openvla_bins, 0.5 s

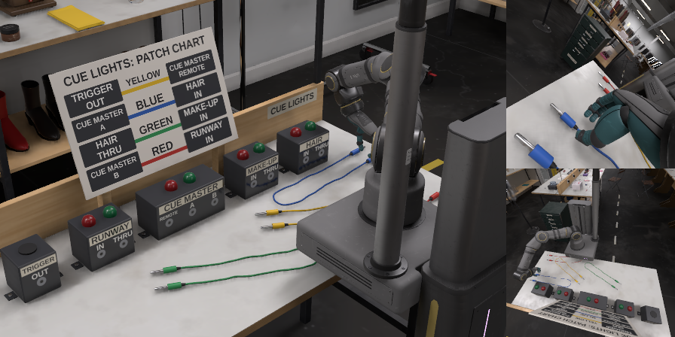R 317 -51 2187, 0 83 55, 68 40 -61, 26, tips 13 20 104, 18 58 106, 4 59 105. Base. Camera 1120, 0 -86 -51

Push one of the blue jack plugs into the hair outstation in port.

133 147 143 128 128 128 82 128 128 128 128 128 128 128 128 128 128 128 128
